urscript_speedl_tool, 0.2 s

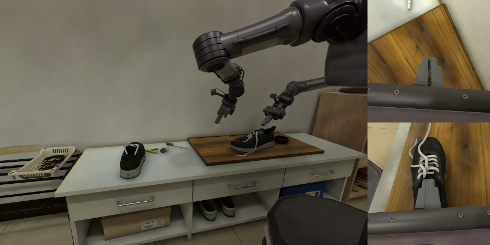R 469 252 977, -69 64 -33, -43 0 90, 0. L 183 220 898, -27 85 46, 37 -35 86, 2. Base. Camera 808, 1 25 97, 100 -2 0

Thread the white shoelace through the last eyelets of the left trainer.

speedl(in_tool([0.000, 0.000, 0.000, 0.00, 0.00, 0.00]), a=5) # right
rq_move(254) # right
speedl(in_tool([0.063, 0.055, -0.094, 0.00, -0.40, -1.05]), a=5) # left
rq_move(244) # left
set_base([0.000, 0.000, 0.00])
